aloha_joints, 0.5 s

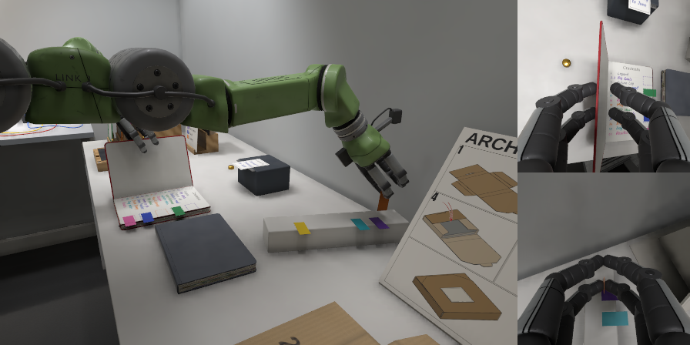R joints 12 35 38 22 1 -69 137, 774 -413 125, 51 -38 -77, -59 -81 0, 0, tips 18 -7 147, 18 6 146, -18 7 146, -18 -7 146. L joints 7 -34 85 62 60 -110 112, 533 149 137, 39 -36 -85, -26 -93 27, 15, tips 18 15 147, 18 -15 146, -18 -15 146, -18 15 146. Torso joints 677. Base. Camera 142 -654 379, 67 66 -35, 71 -71 2
[0.121, -0.590, 1.484, 1.075, 1.041, -1.927, 1.959, 0.12, 0.018, 0.015, 0.147, 0.018, -0.015, 0.146, -0.018, -0.015, 0.146, -0.018, 0.015, 0.146, 0.209, 0.615, 0.661, 0.375, 0.017, -1.204, 2.398, 0.00, 0.018, -0.007, 0.147, 0.018, 0.006, 0.146, -0.018, 0.007, 0.146, -0.018, -0.007, 0.146, 0.677, 0.000, 0.000, 0.000]

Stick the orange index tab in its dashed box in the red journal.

[0.030, -0.578, 1.479, 1.068, 0.983, -1.881, 2.013, 0.11, 0.018, 0.015, 0.147, 0.018, -0.015, 0.146, -0.018, -0.015, 0.146, -0.018, 0.015, 0.146, 0.209, 0.611, 0.665, 0.377, 0.018, -1.205, 2.397, 0.00, 0.018, -0.004, 0.145, 0.018, 0.002, 0.145, -0.018, 0.004, 0.145, -0.018, -0.003, 0.144, 0.677, -0.005, 0.034, -0.007]
